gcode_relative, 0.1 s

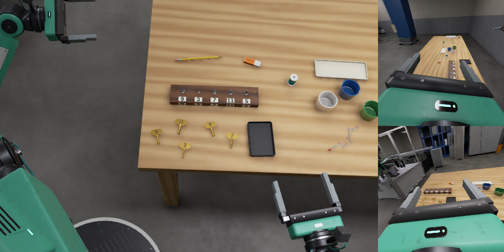R 640 -190 335, 43 90 -7, 90 -43 -1, 110. L 473 490 360, 87 -49 -7, -49 -84 -22, 105. Camera 283 -223 1212, 24 32 -92, 81 -58 1

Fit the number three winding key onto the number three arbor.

T1 G91 G1 X0.0 Y0.1 Z0.0
T2 G91 G1 X0.5 Y-1.8 Z-3.8 A0.2 B1.1 C1.0 S65.0
